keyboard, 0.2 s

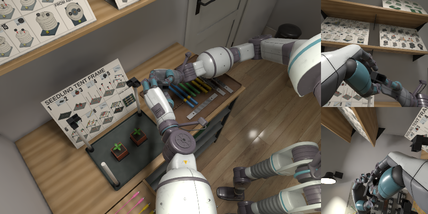R -9 605 524, -5 -48 -88, -100 0 6, 11, tips 22 42 152, 35 73 155, 9 75 154. L -10 589 488, 3 49 87, 67 64 -38, 40, tips 21 -28 153, 33 -88 154, 9 -89 155. Base. Camera 1003, -1 82 57, 100 1 0

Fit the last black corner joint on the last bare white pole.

R> x11 L> x4 thumb 0 -3 0 index 0 3 0 middle 0 4 0
